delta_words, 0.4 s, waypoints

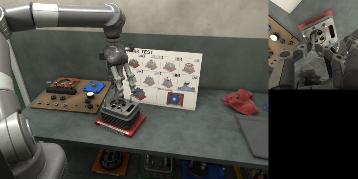R -85 417 754, -1 100 -1, 57 0 -82, 5, tips 0 -16 174, 30 95 177, 0 13 176, -30 99 175. Base. Camera 622, 0 52 86, 100 0 0

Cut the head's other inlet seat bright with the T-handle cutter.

R left 1 up 1 tipaway 1 ccw 54 close 5t500534480i500500500m500451465r500500500 B500500500
